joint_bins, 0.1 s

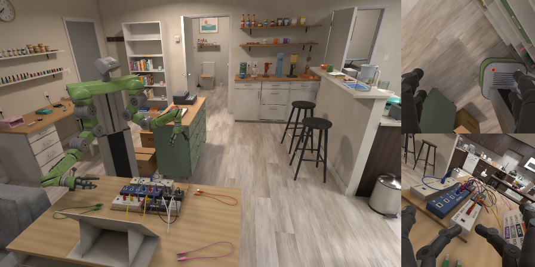R joints 48 -10 77 14 124 -133 9, 496 -313 945, 50 84 -21, 81 -37 45, 126, tips 18 -83 142, 18 82 143, -18 18 146, -18 -18 147. L joints 34 -39 94 63 74 -164 130, 363 385 942, 0 0 -100, 0 -100 0, 126, tips 18 74 147, 18 -74 147, -18 -74 147, -18 74 147. Torso joints 694. Base. Camera 1777 -419 1775, -73 53 -43, 60 80 -4

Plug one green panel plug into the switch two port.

132 128 128 126 115 135 142 254 128 128 128 128 128 128 128 128 128 128 128 128 128 128 128 128 128 128 128 255 128 128 128 128 128 128 128 128 128 128 128 128 128 128 128 128
